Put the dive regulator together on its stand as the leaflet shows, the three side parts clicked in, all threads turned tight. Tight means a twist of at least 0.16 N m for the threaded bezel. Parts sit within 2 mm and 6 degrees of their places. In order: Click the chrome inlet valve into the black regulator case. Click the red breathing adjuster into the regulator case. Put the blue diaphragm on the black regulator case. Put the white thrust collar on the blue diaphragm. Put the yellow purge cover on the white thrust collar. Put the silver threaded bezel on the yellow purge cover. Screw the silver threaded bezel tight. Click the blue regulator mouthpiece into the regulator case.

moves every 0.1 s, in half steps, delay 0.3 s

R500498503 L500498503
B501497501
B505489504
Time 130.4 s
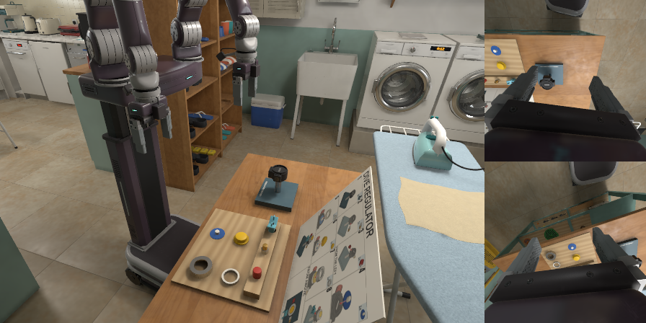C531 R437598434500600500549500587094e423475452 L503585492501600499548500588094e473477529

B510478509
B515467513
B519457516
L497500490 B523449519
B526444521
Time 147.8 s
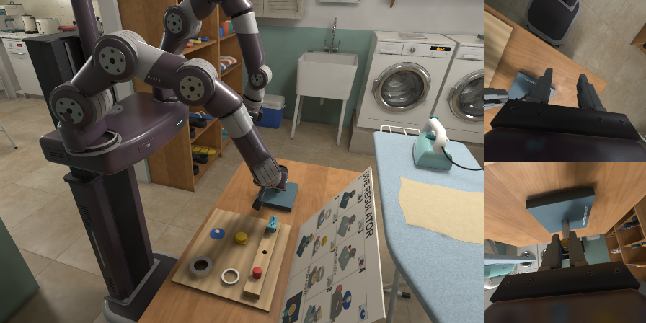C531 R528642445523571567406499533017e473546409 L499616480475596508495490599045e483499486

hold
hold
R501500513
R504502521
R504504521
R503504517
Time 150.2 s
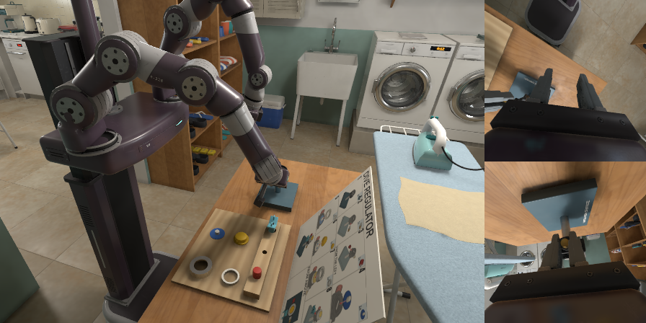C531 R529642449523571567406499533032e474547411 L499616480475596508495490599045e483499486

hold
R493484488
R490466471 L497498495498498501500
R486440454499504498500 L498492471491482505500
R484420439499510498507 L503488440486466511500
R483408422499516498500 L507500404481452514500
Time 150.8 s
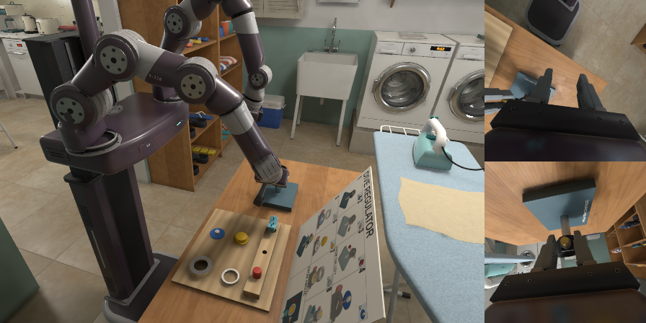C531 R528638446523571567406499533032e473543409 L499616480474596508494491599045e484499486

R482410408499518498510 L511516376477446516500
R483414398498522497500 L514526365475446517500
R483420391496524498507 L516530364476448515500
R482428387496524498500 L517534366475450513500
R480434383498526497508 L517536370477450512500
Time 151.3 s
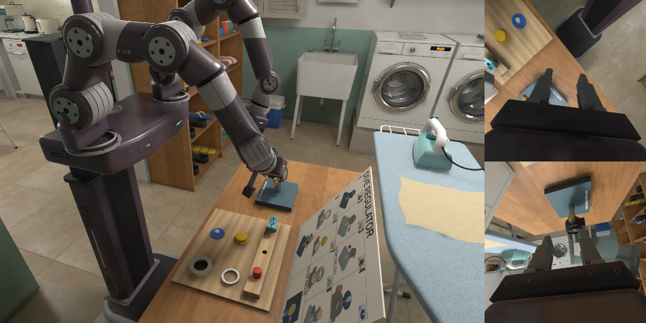C531 R523616425535571561412503547047e460523399 L501618454464591480456502590045e489506480

R481440380498528497500 L518536372478450514500
R482444378498528497507 L520538371478452514500
R481450373496530498500e463472462 L521540373477452512500
R479458370496532498507e467476461 L522542374477452512500
R480468367495532496500 L521544377477452512500
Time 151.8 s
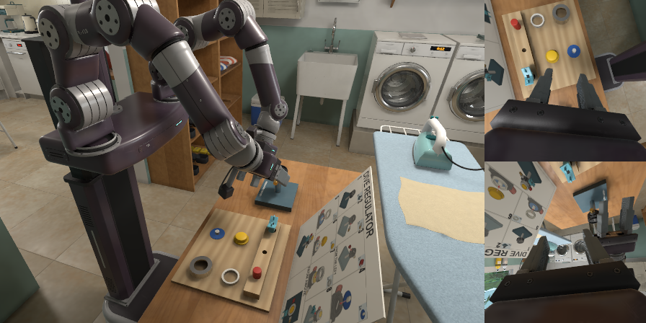C531 R518600394552570549426507567069e446511389 L505628419468580449421508561045e495522466

R481478369495534496500 L520546380477452512500
R483494379495534496500 L519544393478454511500
R484510397497532495500 L516540411482458509500
R488524430497524495500 L513532436485466507500
R493530462496516498500 L508524460489476505500
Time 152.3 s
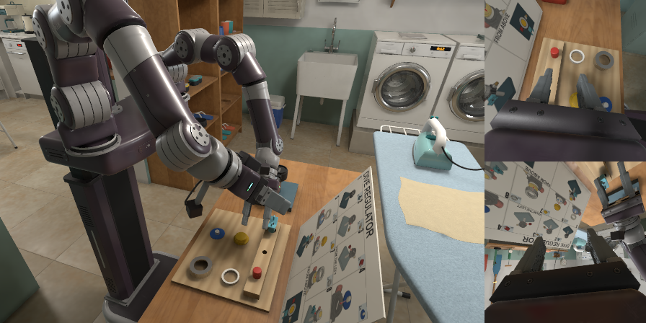C531 R513593360566569529449512586076e438508380 L510640386485565425403504523045e493543452

R496522486 L504516479
R498512497 L502508492
R498506501 L499504498500498500500
L500500500
hold
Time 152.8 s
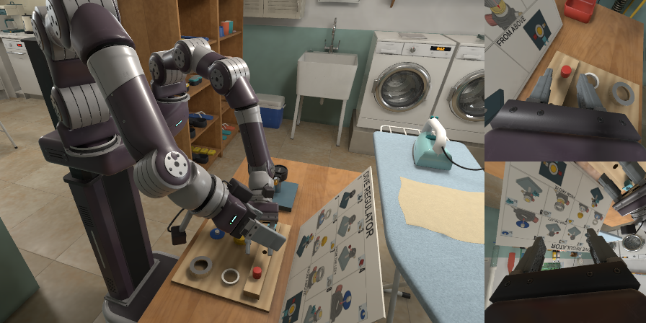C531 R512599349570568520461514591076e438512375 L512647376496559419400501506045e490553447

hold
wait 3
R498496504 L498496504
hold
hold
hold
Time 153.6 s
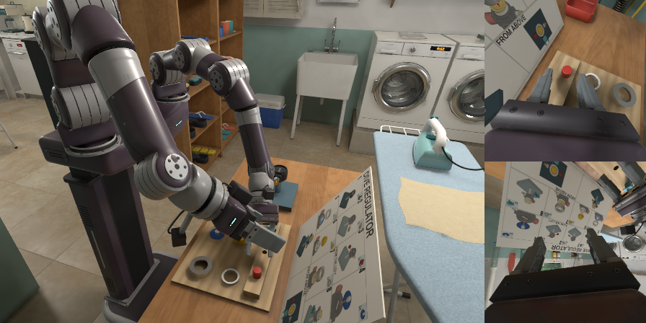C531 R511599349570568520461514591076e438512375 L512647375496559419400500505045e490553447

R499498503 L496512486499500498490
L493524469
L491526466
L494522471500500500500
L497516480
L499508491
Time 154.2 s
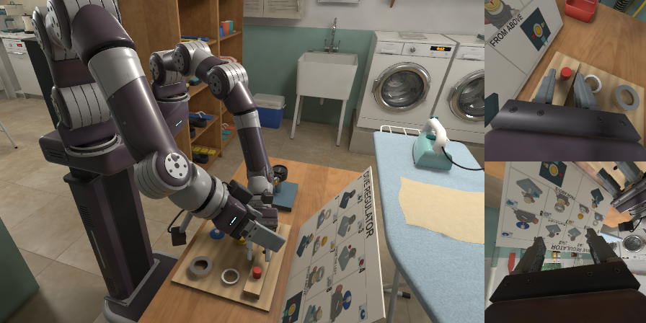C531 R512599349570569520461514591076e438512375 L511650371496559419400501505035e489558444

L499502498
hold
hold
hold
hold
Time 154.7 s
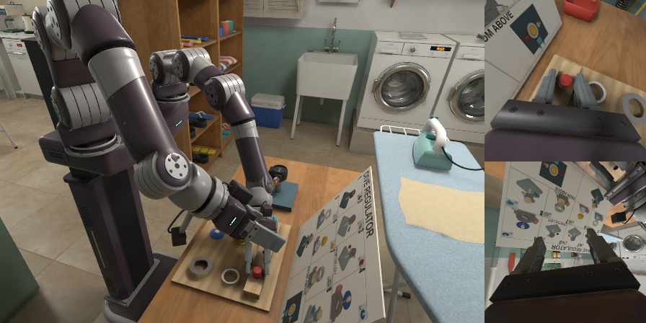C531 R512599349570569520461514591076e438512375 L511654367496559419400501506035e488562443

L498498501500500500464
hold
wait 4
L499492503
L499486503
L499480503
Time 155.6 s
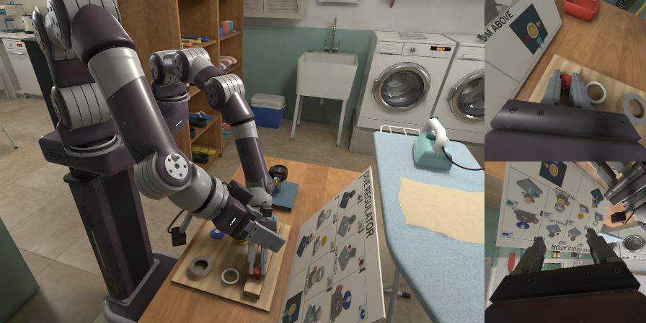C531 R512599349570568520461514591076e438512375 L510654367496559419400501505020e488562443

L498474504
L497464502
L499454505499498503500
L505438527498482520500
L513426555496464540500
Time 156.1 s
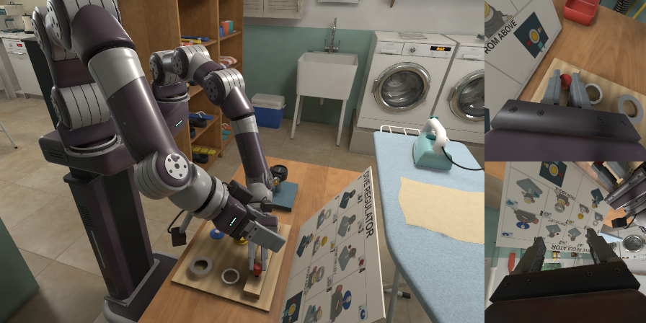C531 R512599349570568520461514591076e438512375 L511648367496559419400501505020e487557443

L521428585494452555500
L528440607494448560500
L530452618494446560500
L530460622494448560500
L531468624493448558500
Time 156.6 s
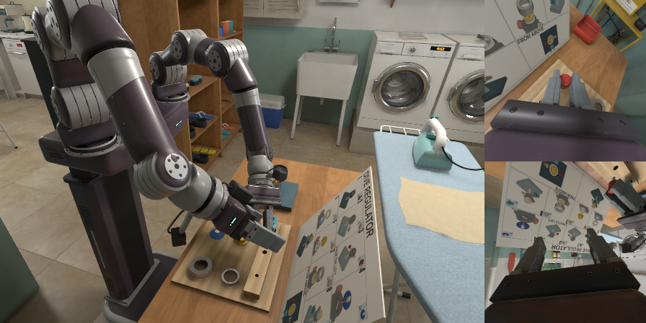C531 R511599349570568520461514591076e438512375 L515631384503556417410466474020e491537453

L532472626495450557500
L533476627497450556500
L531480628496450554500
L531484628494450555500
L531488628494450555500
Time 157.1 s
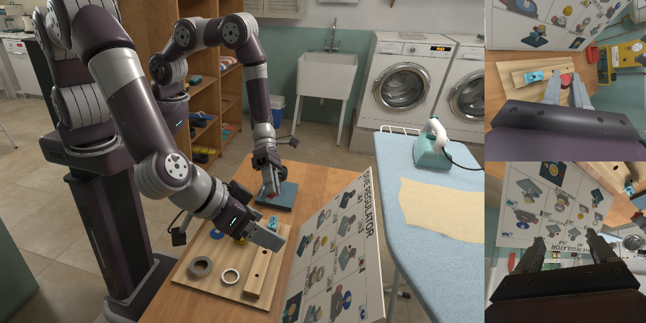C531 R512599349570568520461514591076e438512375 L525623416513557419459428444020e498525473

L532494630495450557500
L531498631496448559500
L531504631496446559500
L530512627496446559500
L526522613495448557500
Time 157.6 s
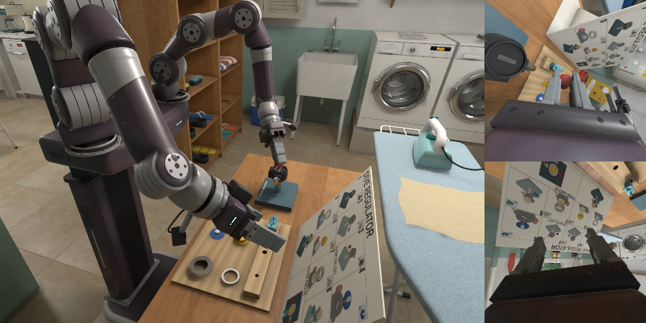C531 R512599350570568520461514591076e438512375 L534620450519562424527422444020e502519497

L522530594496454551500
L513532564497466537500
L507530535499480522500
L502522515502490511500
L500512507
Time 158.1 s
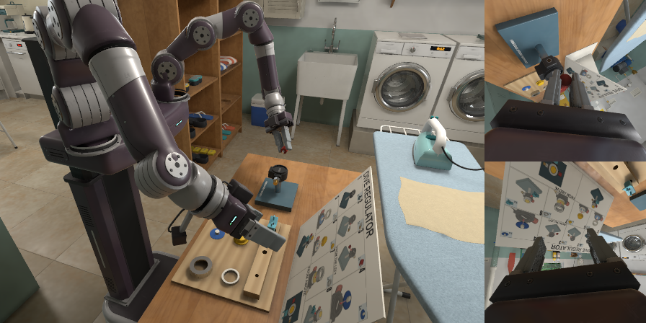C531 R512599350570569520461514591076e438512375 L541626477520568429578445469020e505523514

hold
L498500501
hold
hold
hold
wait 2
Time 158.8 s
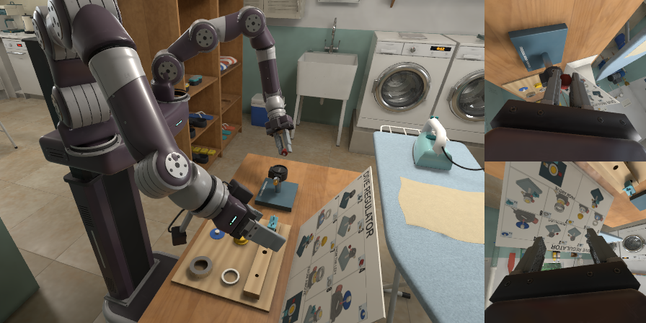C531 R512599350570569520461514591076e438512375 L541630479520570431582450473020e506525515

L497500499
hold
L497498499
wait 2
L497520495
L495540491
L494548490
L494544490
L494530490
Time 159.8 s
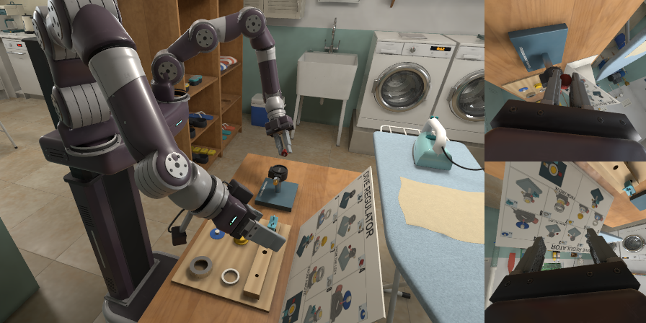C531 R511599350570569520461514591076e438512375 L541633478520570431582450472020e508529514

L495514491
L495502491
L495498491
L496498493
L497498495
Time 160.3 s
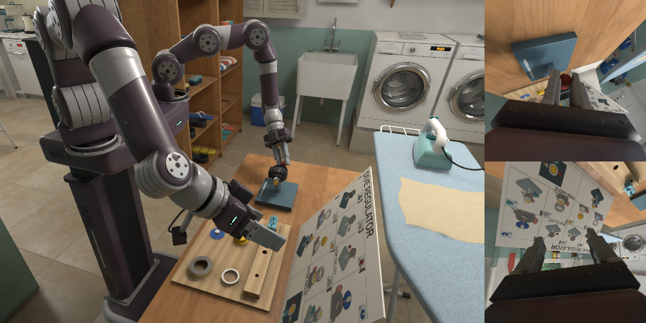C531 R512599350570569520461514591076e438512375 L540641475520570431582449473020e510535513

L496498493
L495498489
hold
L496498493
hold
